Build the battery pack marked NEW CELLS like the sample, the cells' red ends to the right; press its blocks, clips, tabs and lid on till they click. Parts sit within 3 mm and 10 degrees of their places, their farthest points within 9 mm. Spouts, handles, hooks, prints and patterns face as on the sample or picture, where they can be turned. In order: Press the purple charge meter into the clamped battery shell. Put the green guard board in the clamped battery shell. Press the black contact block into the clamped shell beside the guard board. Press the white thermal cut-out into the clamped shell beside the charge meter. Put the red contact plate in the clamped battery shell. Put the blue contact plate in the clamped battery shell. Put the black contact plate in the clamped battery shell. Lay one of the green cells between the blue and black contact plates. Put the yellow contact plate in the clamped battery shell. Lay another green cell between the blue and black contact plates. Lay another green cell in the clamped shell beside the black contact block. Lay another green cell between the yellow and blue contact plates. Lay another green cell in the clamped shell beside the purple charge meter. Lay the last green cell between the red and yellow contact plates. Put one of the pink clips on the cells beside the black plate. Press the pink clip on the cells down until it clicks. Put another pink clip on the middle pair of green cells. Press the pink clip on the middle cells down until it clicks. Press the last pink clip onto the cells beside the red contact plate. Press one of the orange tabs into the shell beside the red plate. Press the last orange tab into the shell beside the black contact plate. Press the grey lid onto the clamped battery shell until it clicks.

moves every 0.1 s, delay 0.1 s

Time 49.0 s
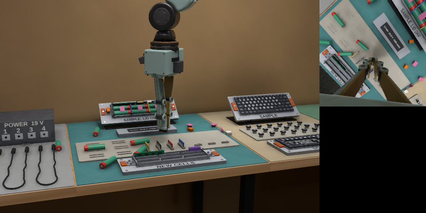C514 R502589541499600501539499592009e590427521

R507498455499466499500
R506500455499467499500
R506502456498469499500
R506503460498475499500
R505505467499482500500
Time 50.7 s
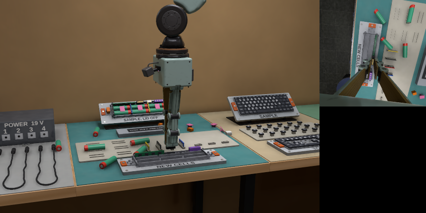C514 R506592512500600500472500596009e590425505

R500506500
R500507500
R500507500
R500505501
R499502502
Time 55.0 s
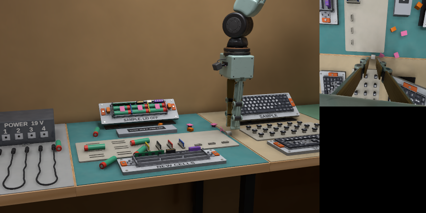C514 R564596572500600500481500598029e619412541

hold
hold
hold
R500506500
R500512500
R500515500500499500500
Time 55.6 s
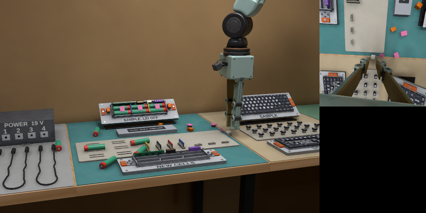C514 R564598572500600500481500598029e617413542

R500512500
R500507500
hold
hold
R500500500500500500482
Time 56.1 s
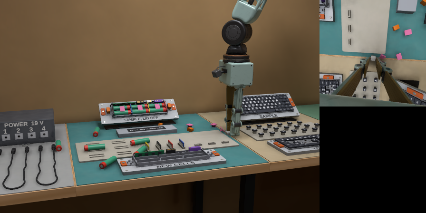C514 R564602572500600500480500598029e615415544

hold
hold
hold
hold
hold
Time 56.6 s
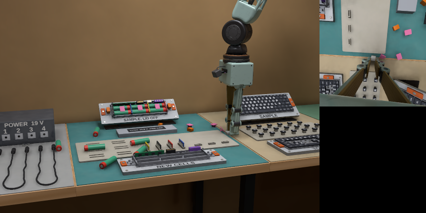C514 R564602572500600500480500598017e615415544

R500500500500500500492
hold
hold
R500495500
R499490499
R491487493
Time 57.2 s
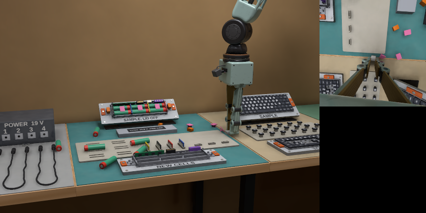C514 R563599572500600500480500598017e616414543

R481489486
R476494483
R478500485
R485506490
R493508495
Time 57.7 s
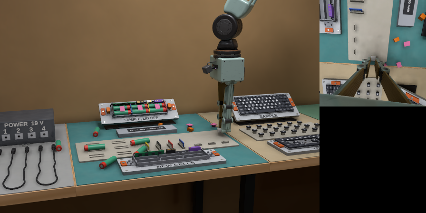C514 R554598565501600501480500598017e611415537

R498508498
R500506500
hold
R501502500
R500500500
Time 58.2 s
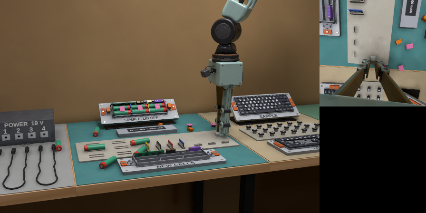C514 R553601565500600500480500598017e610416538

hold
R500500500500500500510
hold
hold
hold
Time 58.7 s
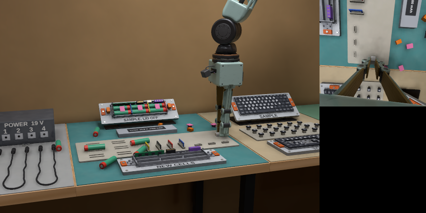C514 R553601565500600500480500598027e610416538

hold
hold
R500494500
R499488500500500498500
R496482499502500490503
R491482498504500482500
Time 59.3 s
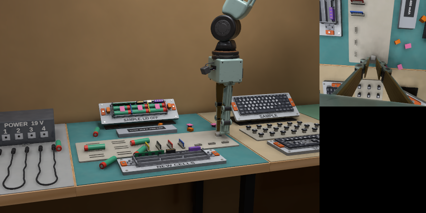C514 R553596565505600501480500598027e610415536

R485488497505500477500
R484496498505500477500
R486503498504500484500
R492505498502500491500
hold
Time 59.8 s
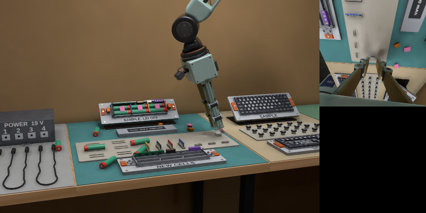C514 R546593563535594507480500598030e593427532

R499503500
hold
hold
hold
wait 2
R500506500
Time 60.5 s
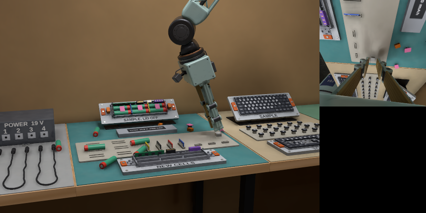C514 R546594563535593507480500598030e592428532

R501512500
R501515500
R501512500
R500507500
hold
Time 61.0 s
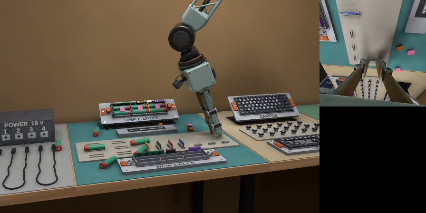C514 R546600563536593507480500598030e589431533

hold
hold
R500500500500500500484
hold
hold
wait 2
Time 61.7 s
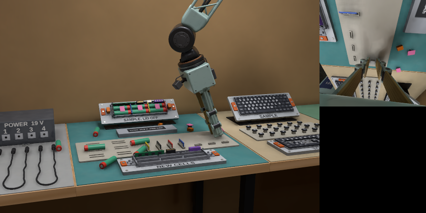C514 R546600563535593507480500598017e589431533

hold
hold
R500500500500500500495
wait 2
R500494499501500500500
R500488498502502500500
R500485492508511498500
R499488486515520496500
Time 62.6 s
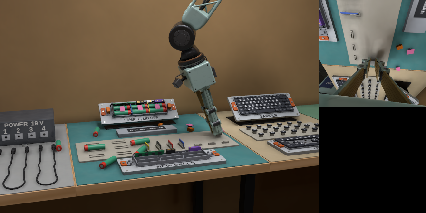C514 R546597563535593508483498599017e590429531

R499492482520524495500
R499496482521524496500
R499499483522524498500
R499500484523523500500
R499500484524522501500
